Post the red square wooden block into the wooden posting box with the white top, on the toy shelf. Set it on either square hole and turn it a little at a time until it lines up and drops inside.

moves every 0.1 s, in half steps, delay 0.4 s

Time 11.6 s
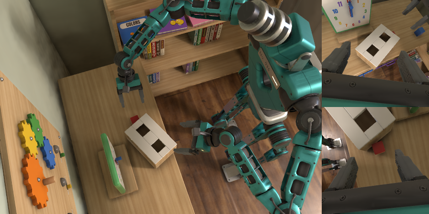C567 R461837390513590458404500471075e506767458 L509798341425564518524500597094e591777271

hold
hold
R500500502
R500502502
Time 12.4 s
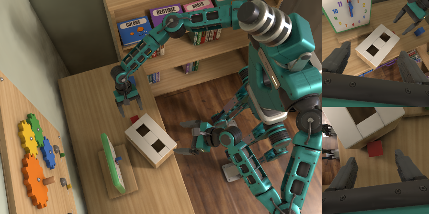C567 R460848387516591463408500460075e507772449 L509798341425564518524500597094e591777271

R505550491
R505542491
R503530494
R503522496
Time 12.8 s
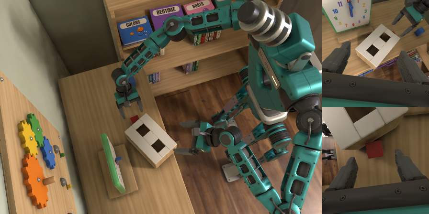C567 R461855386516591463408500460066e508777443 L509798341425564518524500597094e591777271

R500512500
R500504500e498502502
hold
hold
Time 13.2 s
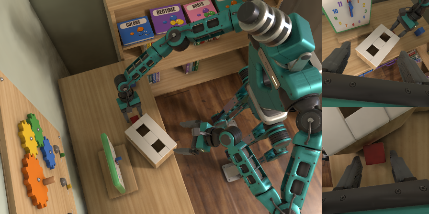C567 R461863385517591463409500459056e511782437 L509798341425564518524500597094e591777271

hold
hold
R500500500500500500466
hold
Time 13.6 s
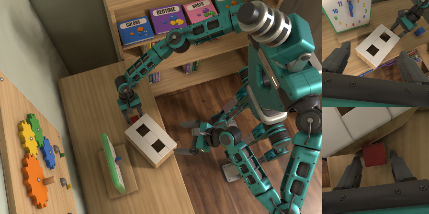C567 R462865385517591463409500459056e510782438 L509798341425564518524500597094e591777271

hold
hold
hold
hold
hold
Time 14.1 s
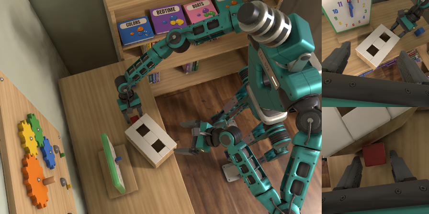C567 R462864385517591463409500459050e510782438 L509798341425564518524500597094e591777271

hold
R497488504
R495466507
R494436511
